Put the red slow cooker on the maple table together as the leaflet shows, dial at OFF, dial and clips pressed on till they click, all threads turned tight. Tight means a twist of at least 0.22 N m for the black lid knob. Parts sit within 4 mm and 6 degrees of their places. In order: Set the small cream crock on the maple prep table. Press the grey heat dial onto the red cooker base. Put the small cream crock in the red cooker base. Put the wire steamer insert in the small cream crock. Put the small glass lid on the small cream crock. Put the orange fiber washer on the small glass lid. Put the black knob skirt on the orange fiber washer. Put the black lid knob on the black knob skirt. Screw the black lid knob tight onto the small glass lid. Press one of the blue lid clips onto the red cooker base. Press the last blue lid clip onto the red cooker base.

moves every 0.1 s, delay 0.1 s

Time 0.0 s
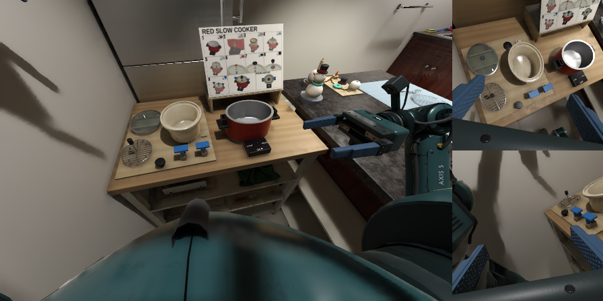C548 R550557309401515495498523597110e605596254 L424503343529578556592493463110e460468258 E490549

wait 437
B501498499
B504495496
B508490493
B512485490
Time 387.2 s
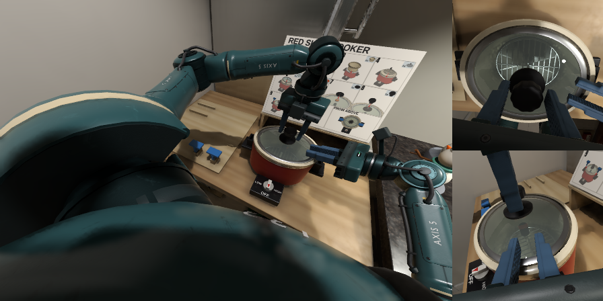C549 R561589330430533564567499574021e583593225 L548582340500600500589500455048e476542355 E550549

L500501500500449500500
L500501501500448500500e500498500
L500501501500448500500
L500500501501449500500
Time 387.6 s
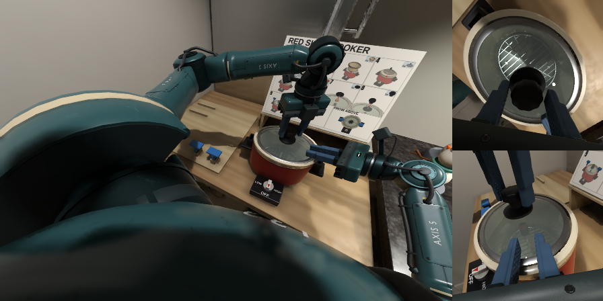C549 R561589330430533564567499574021e583593225 L548582340500600500595500530048e476541355 E550549

L500500501500449500500
L501500501500452500500
L500501501500470500500
hold
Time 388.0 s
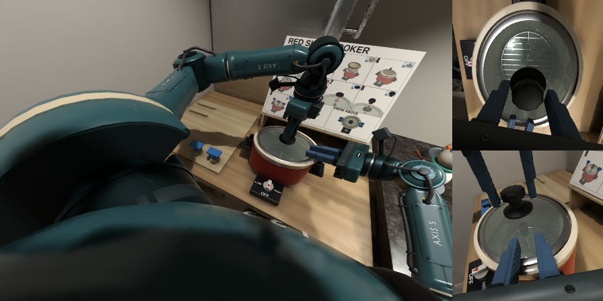C549 R561589330430533564567499574021e583593225 L548582340500600500552500585048e476542355 E550549

hold
L501501501500500500486
hold
hold
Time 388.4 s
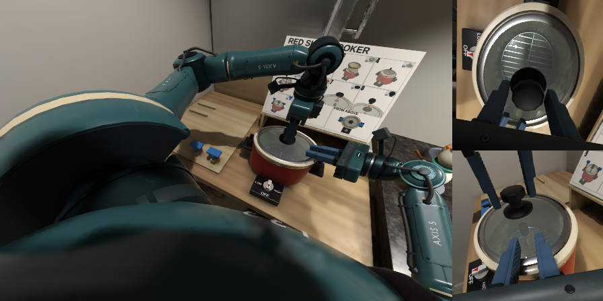C549 R561589330430533564567499574021e583593225 L548582340500600500549500587038e476542355 E550549

hold
hold
hold
L500501501500522500500
L500501501500543500500
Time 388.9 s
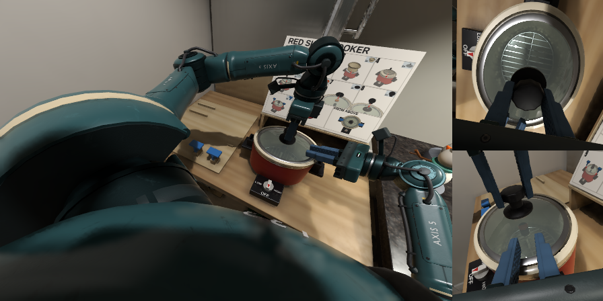C549 R561589330430533564567499574021e583593225 L548582340500600501560500580037e476542355 E550549

L500501501499550500500
L500501501500551500500e500497500
L501501501500552500500
L501501502500552500500
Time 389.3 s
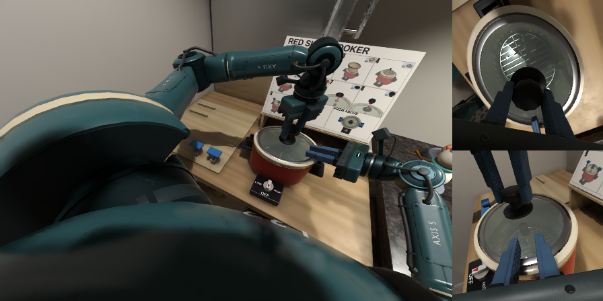C549 R561590330430533564567499574021e583593225 L548582339500600500599500517037e475542355 E550549

L501501502500552500500
L501501502500551500500
L502501502500551500500
L502501502500552500500
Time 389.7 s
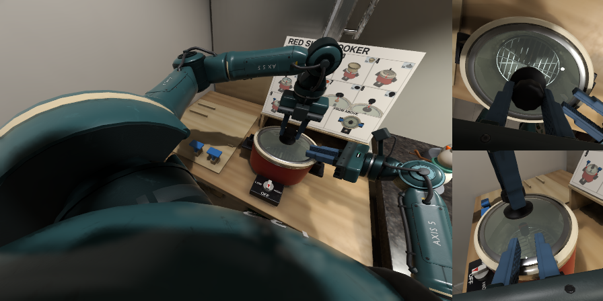C549 R562590330430533564567499574021e583593225 L547582340500600500582500443037e476542355 E550549

L502501501500552500500
L502501501500551500500
L503501501500552500500
L503501501500552499500
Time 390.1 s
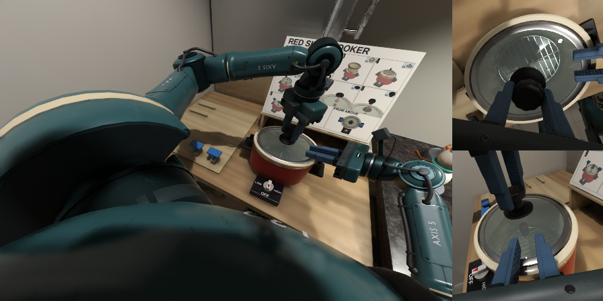C549 R562590330430533564567499574021e583593225 L547582340499600500519500402037e476542355 E550549

L503501500500552499500e501496500
L503501500500551500500
L503501500499552500500
L503501499499552499500
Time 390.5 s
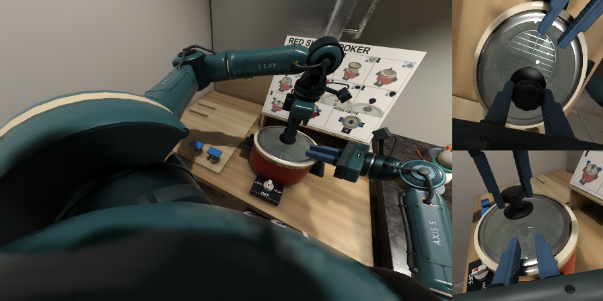C549 R562589330430533564567499574021e583593225 L547582340499600501445500417037e476541355 E550549

L502501499499552499500
L502500499499552500500
L502500499500551500500
L502500499499552500500
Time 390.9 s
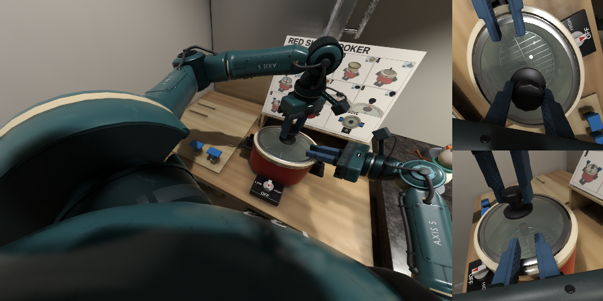C549 R562589330430533564567499574021e583593225 L547582340500600501402500479037e476541355 E550549

L502500499499552500500
L501500499499551500500
L501500499499552500500
L501500499499552500500
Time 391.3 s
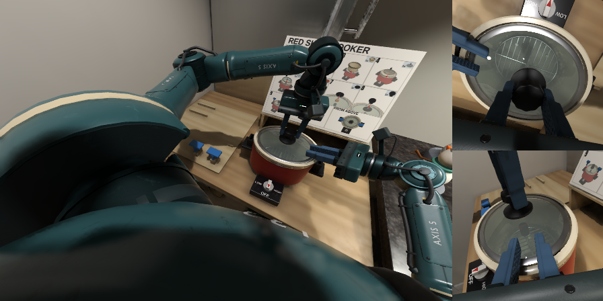C549 R562589330430533564567499574021e583593225 L548582340500600500415500553037e476542355 E550549

L501500499499552500500e501496500
L501500499500552500500
L501500499500552500500
L500500499499548500500
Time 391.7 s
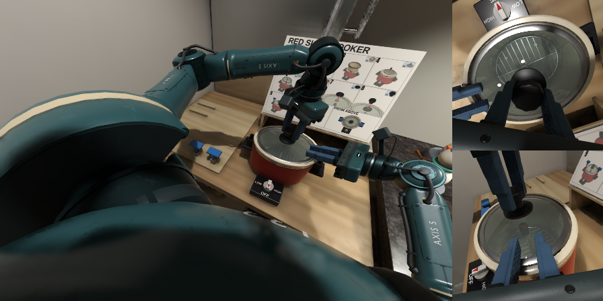C549 R561589330430533564567499574021e583593225 L548582340500600501477499597037e476541355 E550549

L500500500499530500500
hold
L500500500500502500500
hold
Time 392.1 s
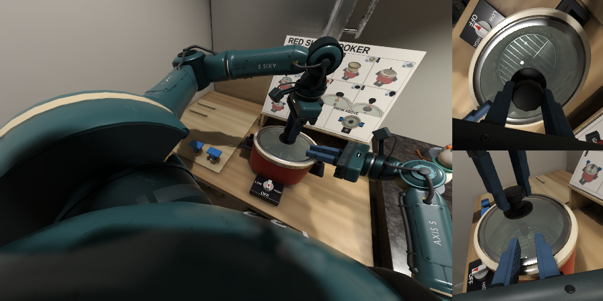C549 R561589330430533564567499574021e583593225 L548582340500600501504499600037e475541355 E550549

L500500500499500500511
hold
hold
hold
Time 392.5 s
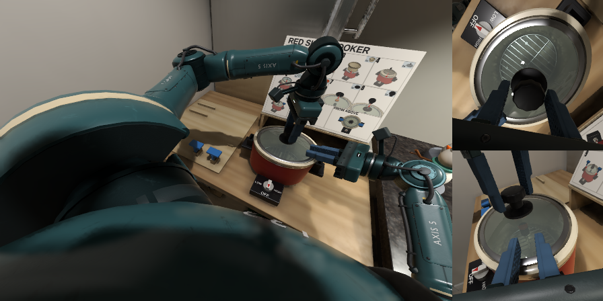C549 R561589330430533564567499574021e583593225 L548582339500600500504500600048e475541355 E550549

L500501501500496500500
L500501501500478500500
L501501501500459500500
L501501501500451500500
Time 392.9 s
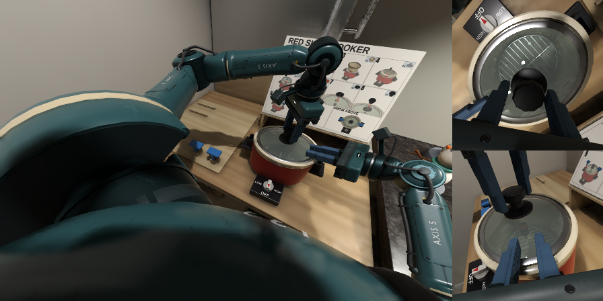C549 R561589330430533564567499574021e583593225 L548582340500600500472500596048e475541355 E550549

L500500501500450500500
L500500501500448500500
L500501501500448500500
L500501501500449500500e500498500
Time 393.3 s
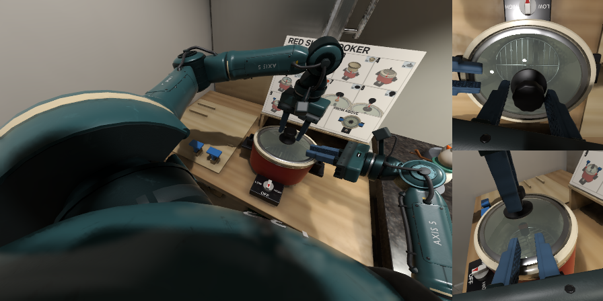C549 R561589330430533564567499574021e583593225 L548582340500600500413500550048e475542355 E550549

L500500500500449500500
L500500500500449500500
L501501501500449500500
L501501501500448500500
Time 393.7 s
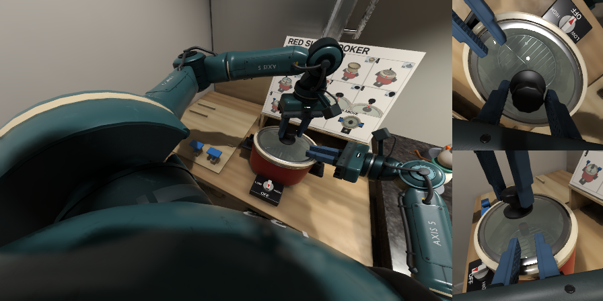C549 R561590330430533564567499574021e583593225 L548582340500600500403500475048e476542355 E550549

L500501501500449500500
L500500501500449500500
L500500501500448500500e500498500
L500501501500448500500
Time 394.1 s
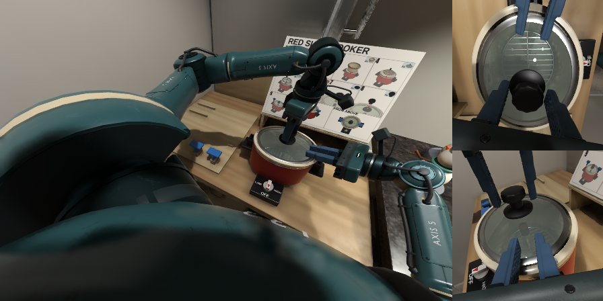C549 R561590330430533564567499574021e582593225 L548582340500600500448500415048e476542355 E550549

L500501501500449499500
L500501501500449499500
L500501501500449500500
L500501500500449501500
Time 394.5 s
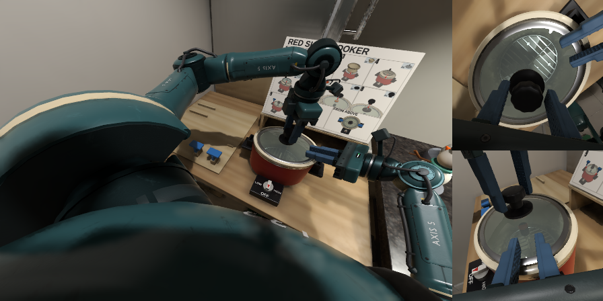C548 R562591330430533564568499574021e583594225 L548583340500600500522500403048e476543356 E550549

L501500500500449500500e502496500
L501500501500449500500
L500500501500448500500
L500501501500449500500
